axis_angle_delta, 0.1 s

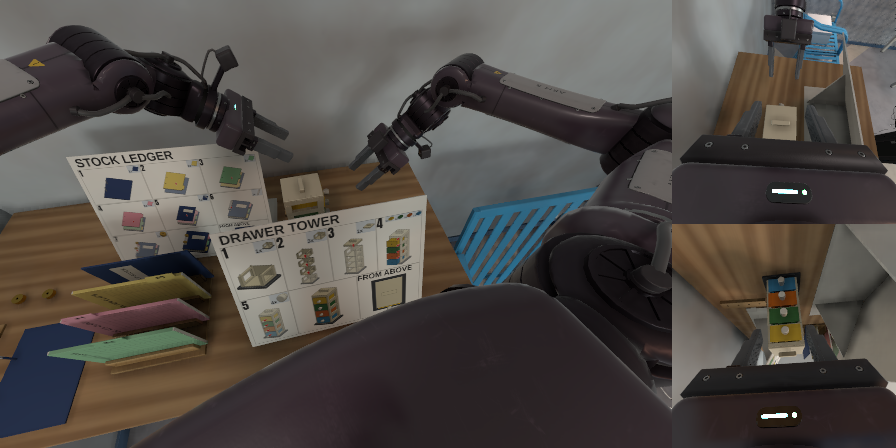R 490 -295 200, 17 65 -74, -97 26 0, 60. L 532 -137 322, -20 -74 -64, -97 26 0, 60. Base. Camera 119 -36 648, 49 -26 -83, -47 -88 0

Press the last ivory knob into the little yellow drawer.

done
